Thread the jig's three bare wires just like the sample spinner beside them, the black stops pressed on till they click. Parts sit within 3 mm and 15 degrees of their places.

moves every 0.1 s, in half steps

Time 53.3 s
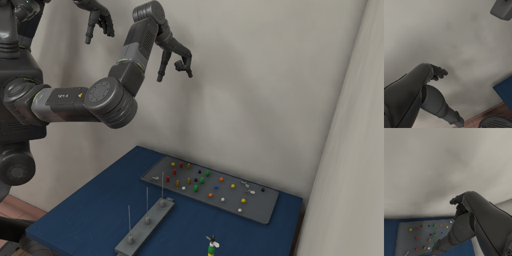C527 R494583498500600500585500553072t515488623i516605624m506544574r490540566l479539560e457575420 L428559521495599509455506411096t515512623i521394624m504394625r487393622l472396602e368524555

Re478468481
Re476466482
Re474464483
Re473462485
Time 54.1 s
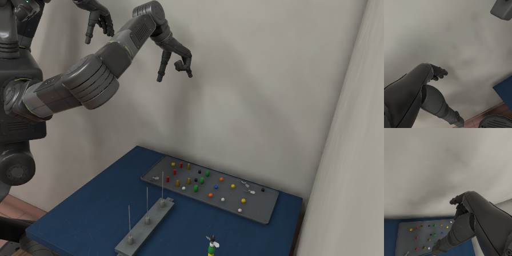C527 R494583498500600500585500553072t515488623i516605624m506544574r490540566l479539560e448561416 L428559521495599509455506411096t515512623i521394624m504394625r487393622l472396602e368524555

Re469460494
hold
hold
hold
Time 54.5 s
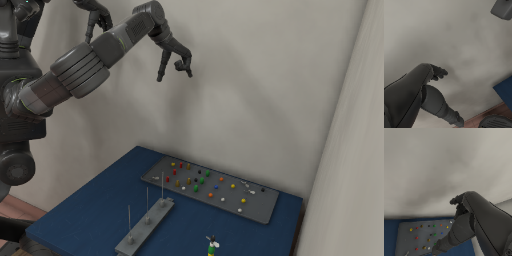C527 R494583498500600500585500553072t515488623i516605624m506544574r490540566l479539560e444555415 L428559521495599509455506411096t515512623i521394624m504394625r487393622l472396602e368524555

hold
hold
hold
R498504501500502500500t500505501i500495501
R498512501t500511501i500489501
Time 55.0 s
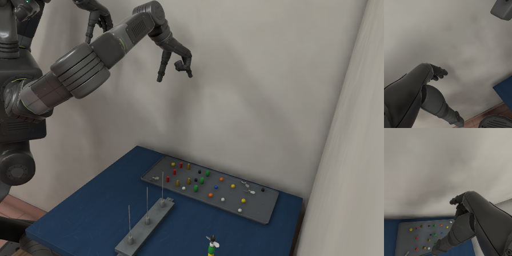C527 R494583498500600500585500552070t515489623i516604624m506544574r490540566l479539560e444555415 L428559521495599509455506411096t515512623i521394624m504394625r487393622l472396602e368524555

R499522498502504501500t500511501i500489501e509526489
R499530498504506501500t500513500i500487500e514538485
R498542494506510500500t500512500i500487500e515548481
R498554494507510502500t500513500i500487500e513550480
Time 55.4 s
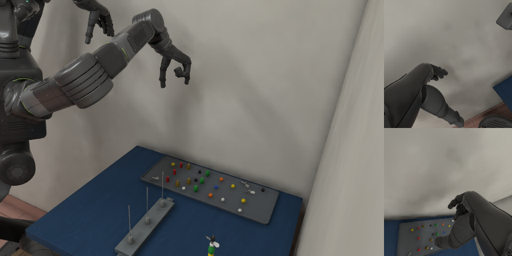C527 R494589497499600503587499549046t515504624i516587625m506544574r490540566l479539560e446561413 L428559521495599509455506411096t515512623i521394624m504394625r487393622l472396602e368524554

R498566492507512502500t500513500i500487500e510556476
R498572492507514502500t500512500i500488500
R498576492509516502500t500510500i500488500
R500578492509516504500t500509500i499493500
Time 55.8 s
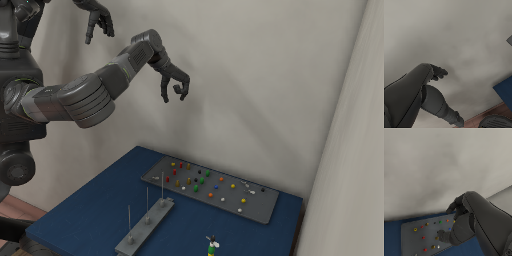C527 R494601496498600507591499542026t515517624i516574625m506544574r490540566l479539560e447571408 L428559521495599509455506411096t515512623i521394624m504394625r487393622l472396602e368524555

R499580490509516504500t500508500i499496500
R499578490509514504500t500499500i500499500
R497578490509514502500t500503499i501493499m500500499r500500499l500500499
R498576492509514502500t500503500i500497500m500500501r501500500l501500500
